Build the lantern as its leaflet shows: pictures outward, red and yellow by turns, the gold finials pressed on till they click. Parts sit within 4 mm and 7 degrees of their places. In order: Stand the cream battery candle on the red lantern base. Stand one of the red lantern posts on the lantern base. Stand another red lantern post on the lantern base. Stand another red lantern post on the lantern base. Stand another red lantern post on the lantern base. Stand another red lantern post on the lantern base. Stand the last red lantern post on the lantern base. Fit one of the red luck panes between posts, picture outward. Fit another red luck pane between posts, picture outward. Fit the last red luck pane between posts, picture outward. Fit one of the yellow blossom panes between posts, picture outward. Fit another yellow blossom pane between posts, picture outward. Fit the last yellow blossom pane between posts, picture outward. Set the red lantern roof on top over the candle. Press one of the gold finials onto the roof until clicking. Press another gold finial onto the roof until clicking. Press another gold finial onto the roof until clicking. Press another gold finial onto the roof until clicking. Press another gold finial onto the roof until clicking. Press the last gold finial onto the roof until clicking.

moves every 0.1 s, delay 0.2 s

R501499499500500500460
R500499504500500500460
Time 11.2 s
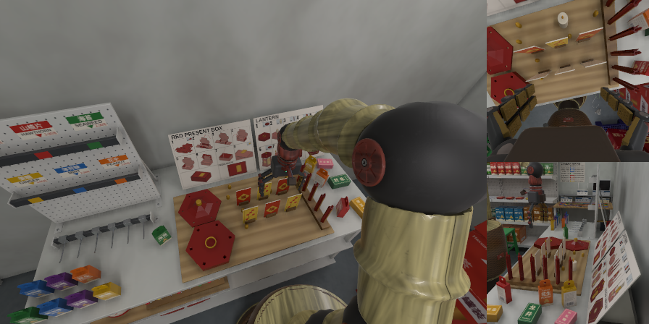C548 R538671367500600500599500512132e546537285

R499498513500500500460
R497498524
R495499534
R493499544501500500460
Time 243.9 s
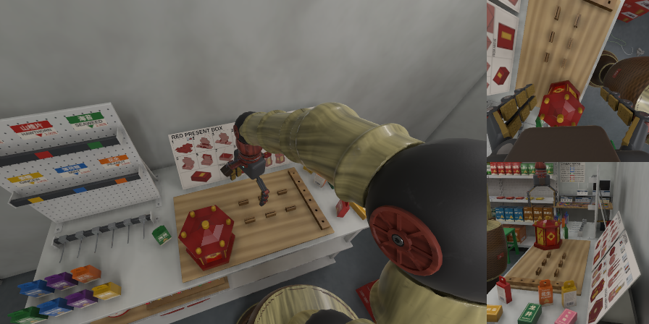C548 R507653355500600500563500422132e542534269

hold
hold
hold
hold
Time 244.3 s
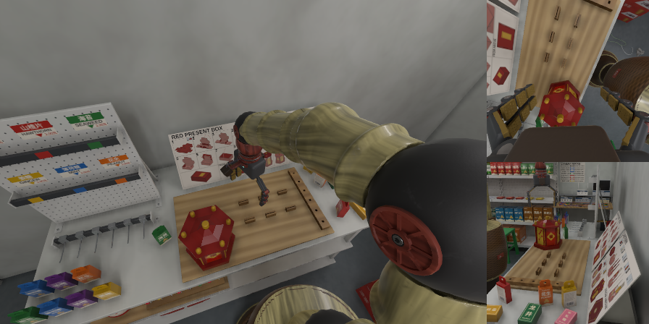C548 R507653355500600500563500422132e542534269

done
